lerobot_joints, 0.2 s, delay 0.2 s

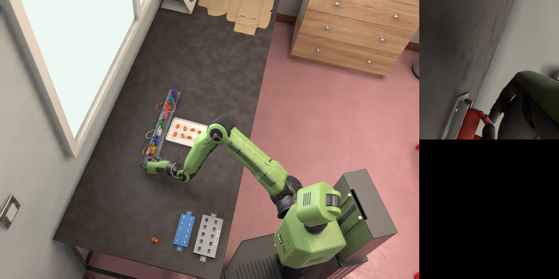R joints -57 129 103 -66 76, 542 -556 50, 21 -93 -31, 98 22 1, 0, tips 19 39 106, 19 56 108, 7 45 62, -10 43 56. Torso joints 495. Base. Camera 613 374 1669, -19 -50 -84, -97 24 7
{"j1.pos": -56.7, "j2.pos": 129.3, "j3.pos": 103.5, "j4.pos": -65.5, "j5.pos": 75.5, "grip.pos": 0, "thumb_x.pos": 18.7, "thumb_y.pos": 38.8, "thumb_z.pos": 106.1, "index_x.pos": 18.6, "index_y.pos": 55.6, "index_z.pos": 107.7, "middle_x.pos": 6.6, "middle_y.pos": 45.1, "middle_z.pos": 62.4, "ring_x.pos": -10.2, "ring_y.pos": 42.9, "ring_z.pos": 55.6, "t1.pos": 495.3, "forward.pos": 0.0, "left.pos": 0.0, "turn_left.pos": 0.0}

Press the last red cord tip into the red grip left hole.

{"j1.pos": -58.7, "j2.pos": 130.8, "j3.pos": 102.3, "j4.pos": -64.6, "j5.pos": 77.2, "grip.pos": 0, "thumb_x.pos": 23.8, "thumb_y.pos": 65.7, "thumb_z.pos": 84.5, "index_x.pos": 25.7, "index_y.pos": 30.9, "index_z.pos": 85.2, "middle_x.pos": 6.6, "middle_y.pos": 44.3, "middle_z.pos": 63.1, "ring_x.pos": -10.1, "ring_y.pos": 42.0, "ring_z.pos": 56.2, "t1.pos": 494.7, "forward.pos": 0.0, "left.pos": 0.0, "turn_left.pos": 0.0}
